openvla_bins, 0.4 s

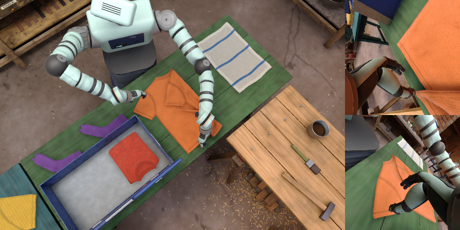R -193 -89 1438, -2 31 95, 89 -44 16, 55, tips 13 5 105, 18 73 106, 4 73 106. L 190 130 1458, 47 17 86, 46 -89 -8, 50, tips 13 -8 104, 18 -71 105, 3 -71 105. Base. Camera 1470, 2 -31 -95

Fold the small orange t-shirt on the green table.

128 128 128 128 128 128 176 128 128 128 128 128 128 128 128 128 112 130 116 109 94 125 159 128 128 128 128 128 128 128 128 128 128 128 128
